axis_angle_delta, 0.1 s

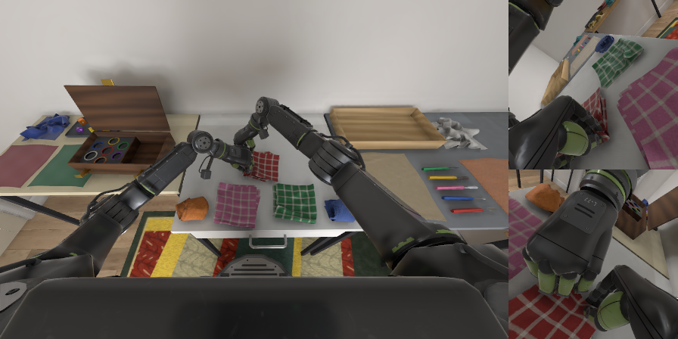R 563 32 805, -7 -14 -99, -1 99 -14, 0, tips 15 34 124, 19 49 125, 4 48 125, -13 47 121, -28 49 109. L 479 34 807, 17 -14 -98, 2 99 -14, 0, tips 14 -39 125, 22 -53 126, 4 -50 127, -13 -48 122, -28 -49 109. Base. Head 0 55. Camera 96 1 1362, 57 0 -82, 0 -100 0

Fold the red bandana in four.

right position: 0.1 0.0 0.8; rotation: 0.99 0.13 0.04 0.2; thumb: 0.2 1.7 -0.6; index: 0.0 -1.2 -0.5; middle: 0.0 -0.3 -0.2; ring: 0.0 0.1 0.0; little: 0.0 0.1 0.0
left position: 0.0 0.0 0.8; rotation: 0.98 0.21 0.05 0.2; thumb: 0.3 -2.0 -0.8; index: -0.2 1.1 -0.4; middle: 0.1 0.8 -0.4; ring: 0.0 0.0 0.0; little: 0.0 -0.1 0.0
base: 0.0 0.0 0.0
head: -0.2 0.0
